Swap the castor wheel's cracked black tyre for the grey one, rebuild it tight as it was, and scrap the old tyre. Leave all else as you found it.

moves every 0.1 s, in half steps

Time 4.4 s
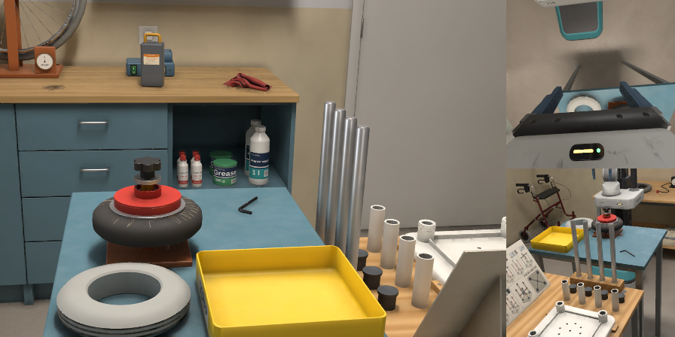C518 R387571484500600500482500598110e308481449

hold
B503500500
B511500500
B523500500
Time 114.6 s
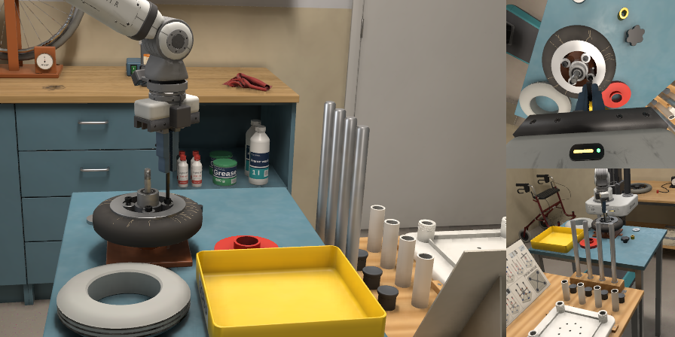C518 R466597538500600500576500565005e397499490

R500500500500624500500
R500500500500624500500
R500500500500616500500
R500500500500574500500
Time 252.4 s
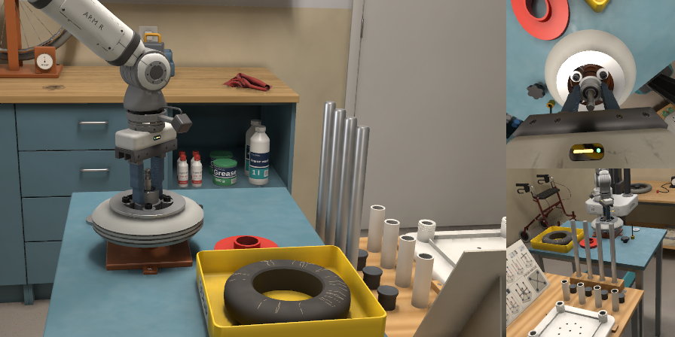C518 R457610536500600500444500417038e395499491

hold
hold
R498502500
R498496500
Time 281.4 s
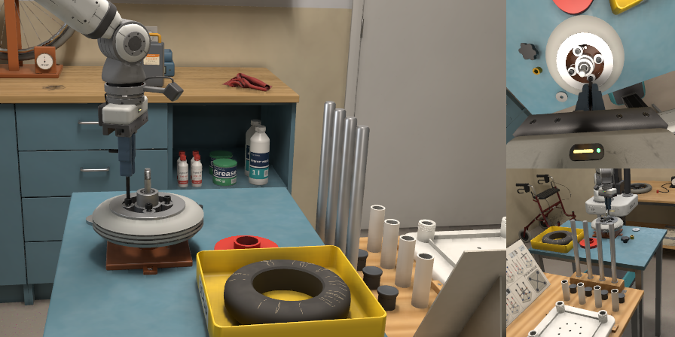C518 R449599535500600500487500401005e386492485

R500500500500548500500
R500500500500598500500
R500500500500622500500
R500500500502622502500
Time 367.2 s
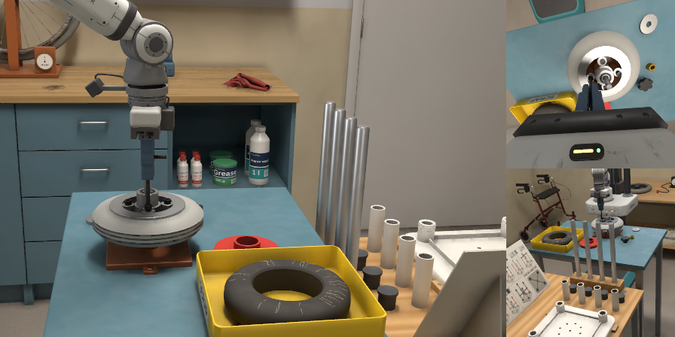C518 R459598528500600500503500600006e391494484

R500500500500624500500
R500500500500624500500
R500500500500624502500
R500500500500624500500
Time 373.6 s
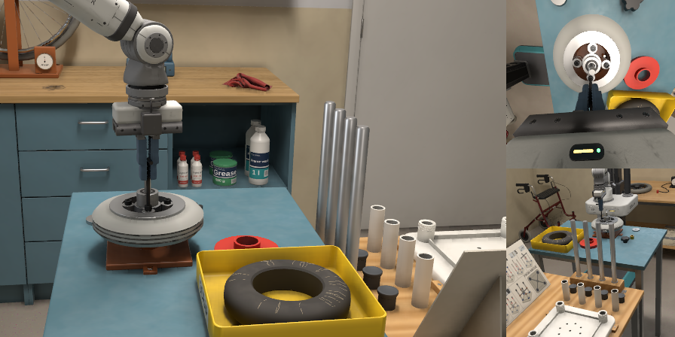C518 R459598528500600500598500522005e391494484

R500500500500624500500
R500500500500624500500
R500498500500614500500
R500492500500574500500
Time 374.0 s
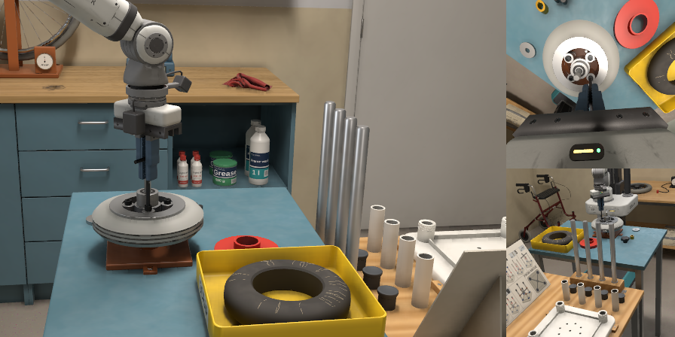C518 R459598528500600500580500441005e391494484

R500486500500522500500
R498486500500458498500
R498494500500406498500
R500500500500382500500
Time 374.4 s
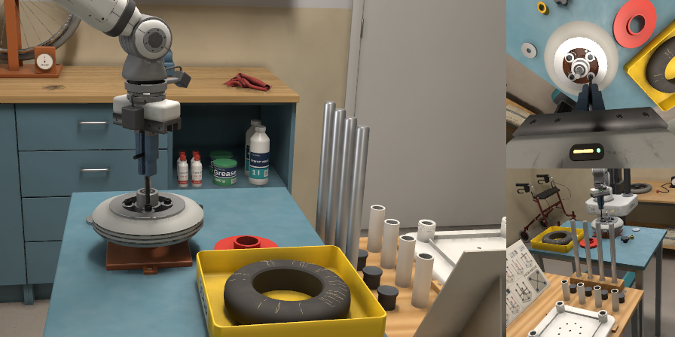C518 R459596528500600500590500457005e390493483

R500500500500378500500
R500498500500378500500
R500498500500376500500
R500500500500376500500
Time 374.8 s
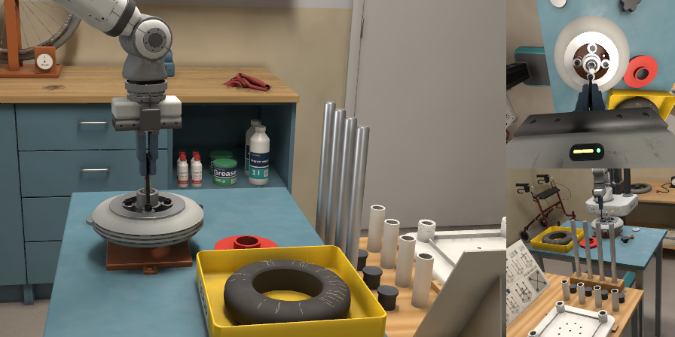C518 R459596528500600500591500542005e390493483

R500500498500376500500
R500500498500378500500
R500500500500378500500
R500500500500376500500
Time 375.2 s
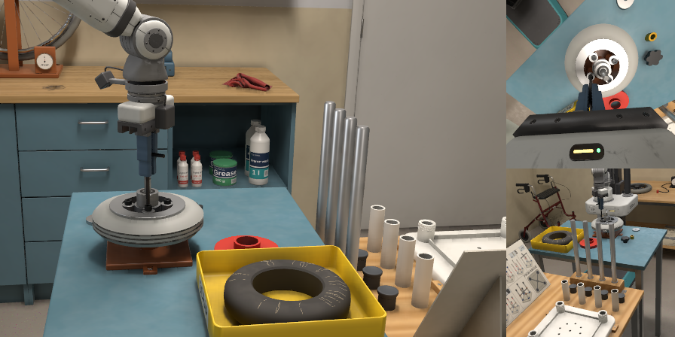C518 R459596528500600500526500596005e390493483

R500498500500376500500
R500498500500376498500
R500500500500376498500
R498500500500376500500
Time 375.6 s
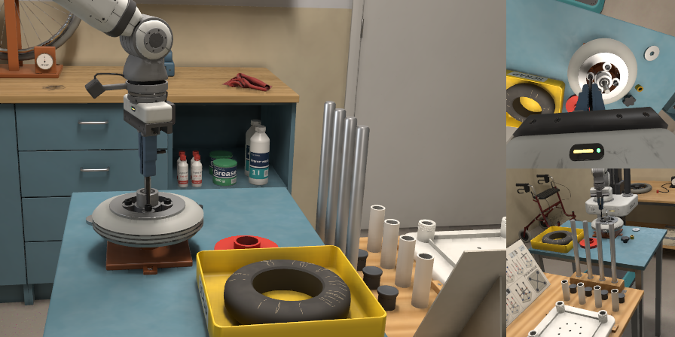C518 R459596528500600500442500581005e390493483

R500500500500376500500
R500500500500376498500
R500500498500378498500
R498498498500378500500
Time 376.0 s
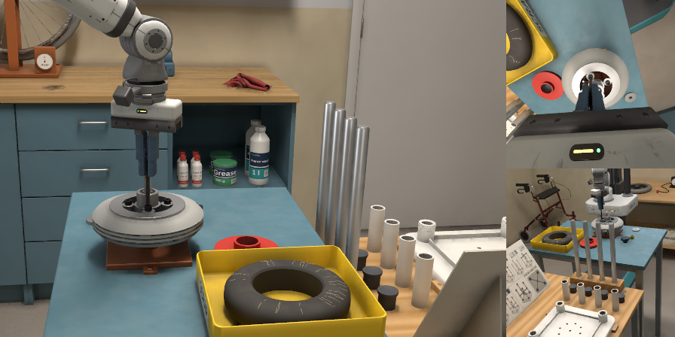C518 R459596528500600500400500507005e390493483

R500498500500376500500
R502500500500376498500
R500500500500376498500
R500500500500376500500
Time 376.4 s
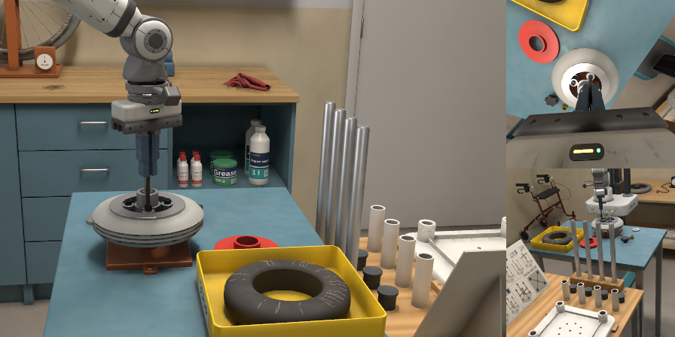C518 R459596528500600500431500428005e390493483

R500500500500384500500
R500502500500426500500
R498504500500470500500
R500506500
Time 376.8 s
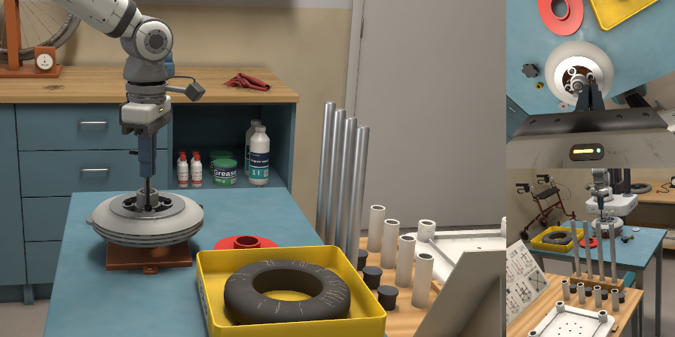C518 R459597528500600500479500402005e390493484

R500510500
hold
hold
hold
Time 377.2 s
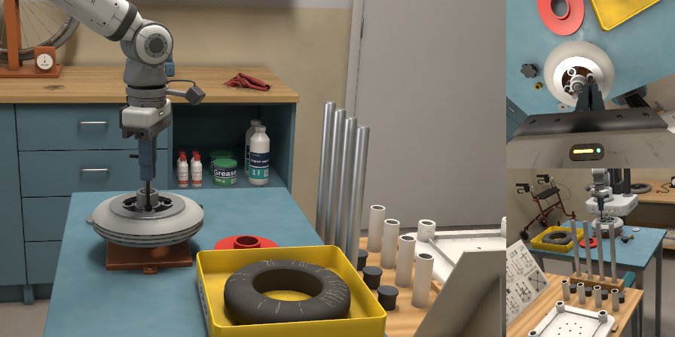C518 R459598528500600500479500402005e391494484

R500500500500548500500
R500500500500598500500
R500500500500622500500
R500500500500622500500
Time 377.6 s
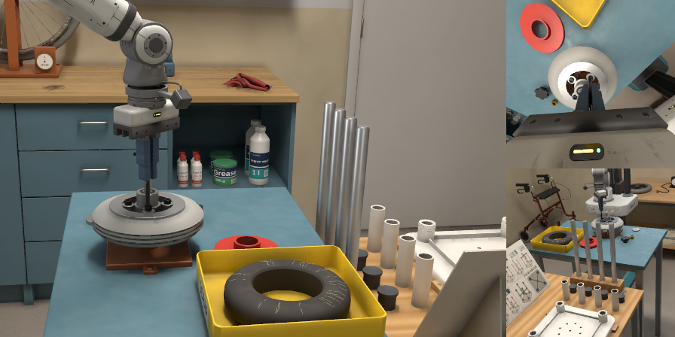C518 R459598528500600500431500427005e391494484

R500500500500622500500
R500500500500624502500
R500500500500624502500
R498500500500624500500
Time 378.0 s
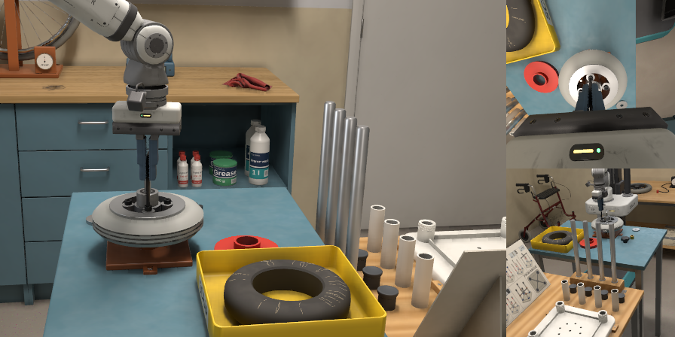C518 R459598528499600500400499506005e391494484

R498500500500624500500
R498500500500624500500
R500500500500622502500
R500500500500622502500
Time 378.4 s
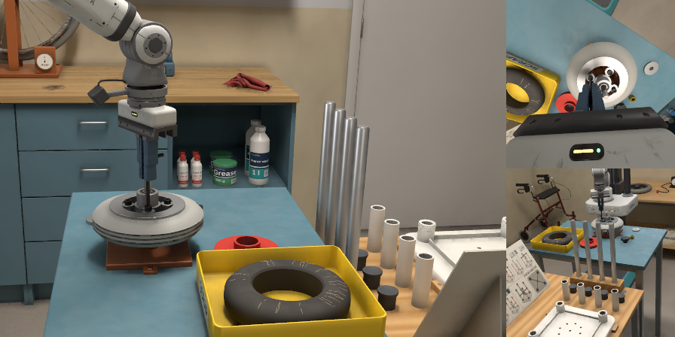C518 R459598528500600500441500581005e391494484

R500500500502624500500
R498500500500624500500
R500500500500624500500
R500500500500624502500
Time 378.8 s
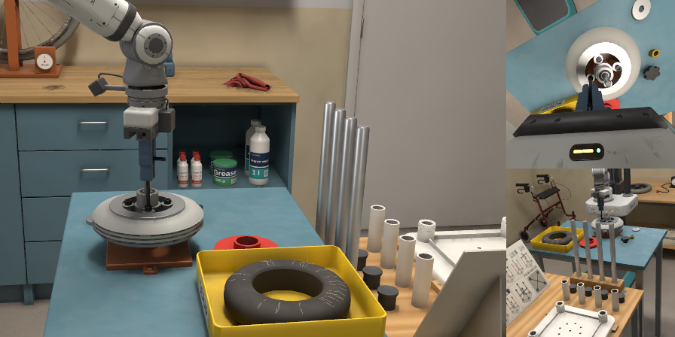C518 R459598528500600500524500597005e391494484

R500500500502624500500
R500500500500624500500
R500500500500624500500
R500500500500624500500
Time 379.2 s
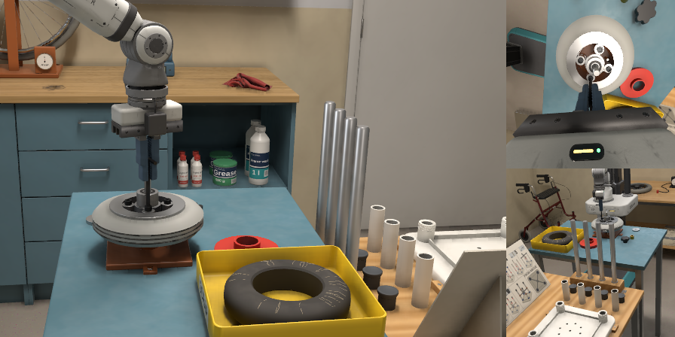C518 R459598528500600500590500543005e391494484

R500500500500624500500
R500500500500622500500
R500500500500622500500
R500498500500616500500
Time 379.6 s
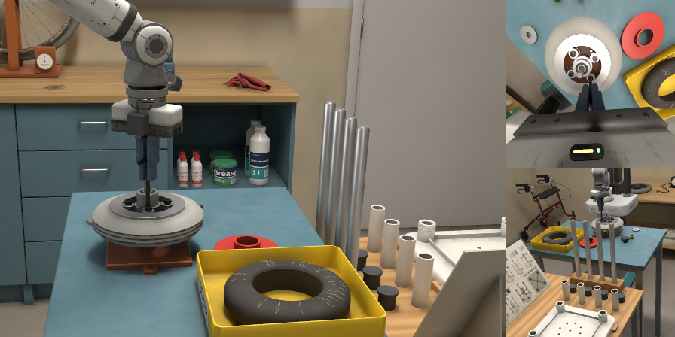C518 R459598528500600500591500458005e391494484

R500492500500576500500
R500486500500522500500
R498486500500456500500
R498494500500406500500
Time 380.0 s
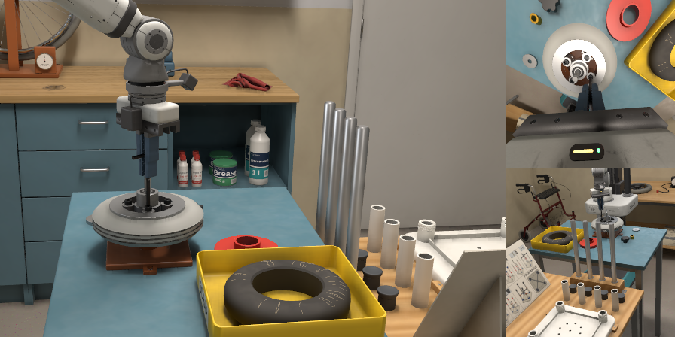C518 R459596528500600500580500440005e390493484

R500500500500382500500
R500500500502378500500
R500500498502378500500
R500498498500378500500
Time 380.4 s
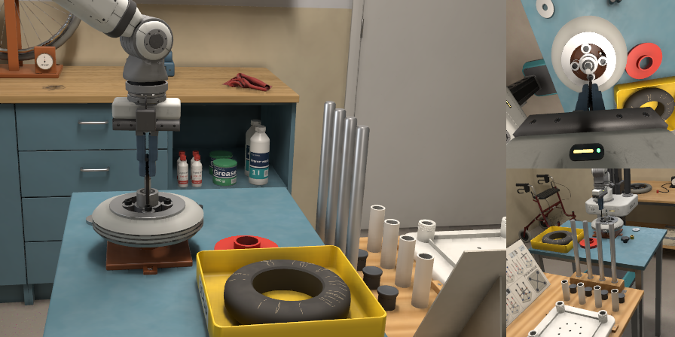C518 R459596528499600500598500521005e390493483

R500500500500376498500
R500500500500376498500
R500500500500376500500
R500498500500378500500
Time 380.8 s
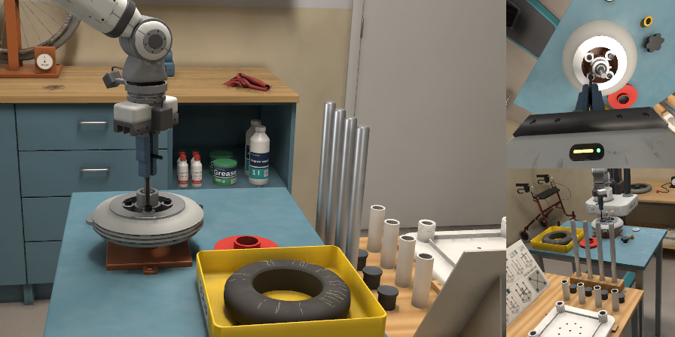C518 R459596528500600500546500589005e390493483

R500500500500378500500
R498500500500376500500
R500498500500376500500
R500498500500376498500
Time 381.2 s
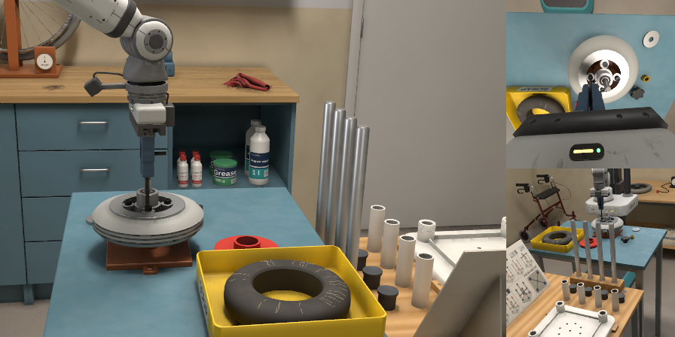C518 R459596528499600500461499592005e390493483

R500500498500376498500
R498500498500376498500
R500500500500376500500
R500500500500376500500
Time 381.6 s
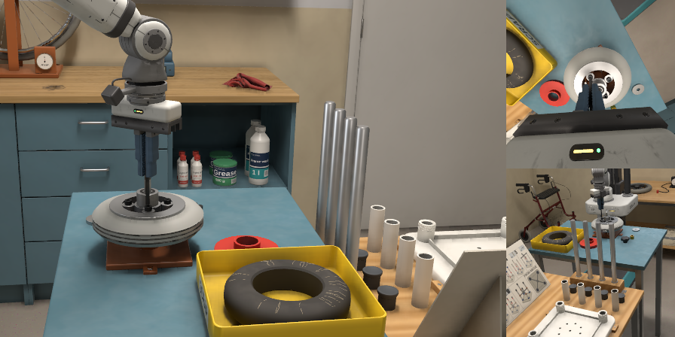C518 R459596528500600500404500529005e390493483

R500500500500378500500
R500498500500378498500
R500498500500376498500
R500500500500376498500
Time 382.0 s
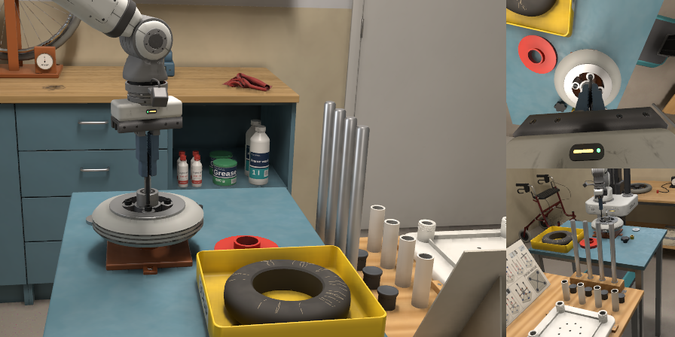C518 R459596528500600500417500445005e390493483

R500500500500376500500
R500500500500384500500
R500502500500426500500
R500504500500470500500
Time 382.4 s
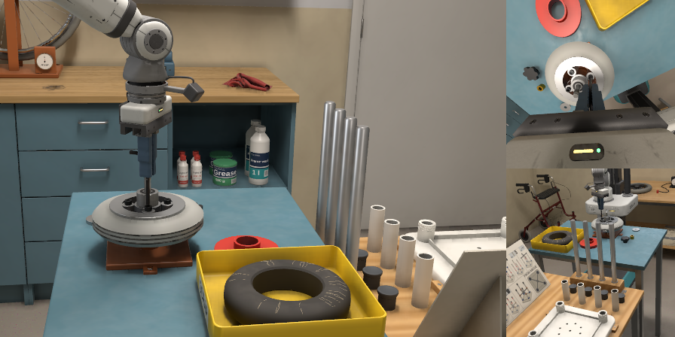C518 R459597528500600500477500403005e390493483

R500508500
R500508500
R500506500
hold
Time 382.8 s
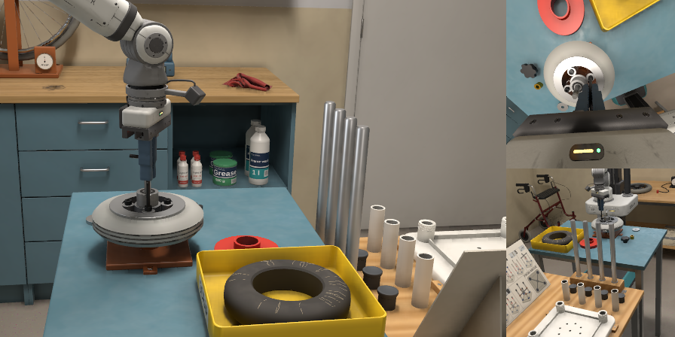C518 R459598528500600500479500402005e391494484

hold
hold
R500500500500546500500
R500500500500592500500
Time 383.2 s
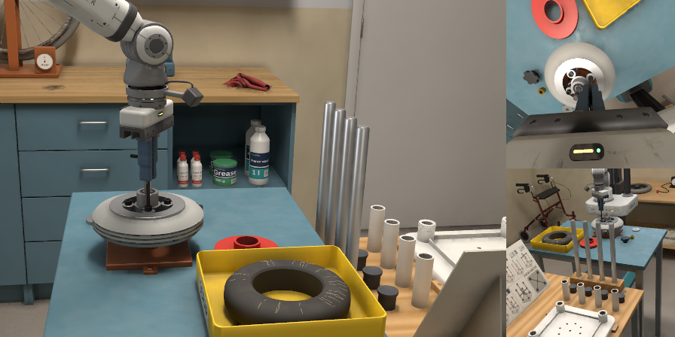C518 R459598528500600500459500409005e391494484

R498500500500616500500
R498500500500618500500
R500500500500618500500
R500500500500618502500
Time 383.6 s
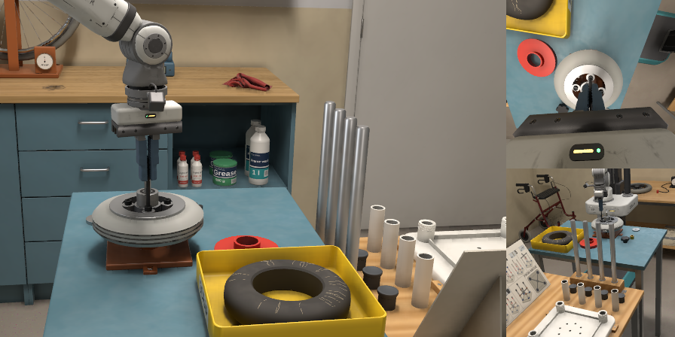C518 R459598528500600500405500469005e391494484

R500500500500618502500
R500500500500618500500
R498500500500616500500
R498500500500616500500
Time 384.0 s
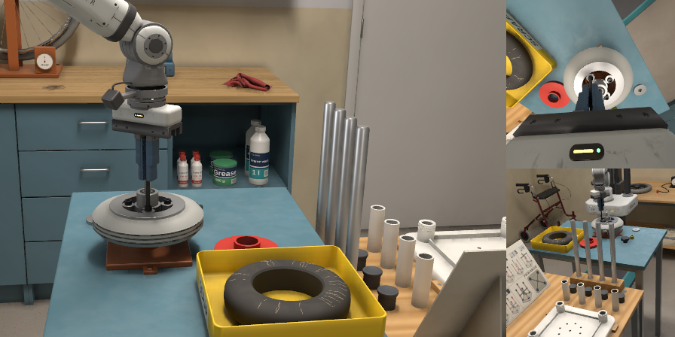C518 R459598528500600500413500549005e391494484

R500500500502618502500
R500500500502618502500
R500500500500618502500
R498500500500612500500
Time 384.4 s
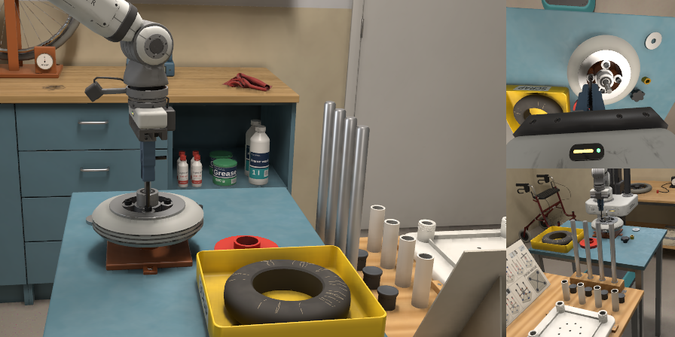C518 R459598528499600500478500598005e391494484

R498500500500584500500
R500500500500552500500
R500500500500534502500
R500500500500530502500
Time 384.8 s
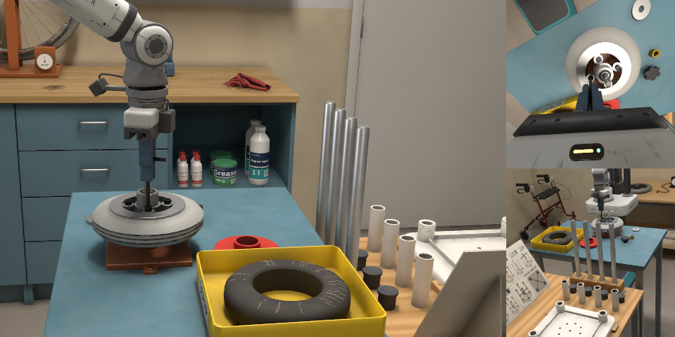C518 R459598528500600500516500599005e391494484

R500500500500528500500
R498500500500528500500
R498500500500530500500
R500500500500530500500
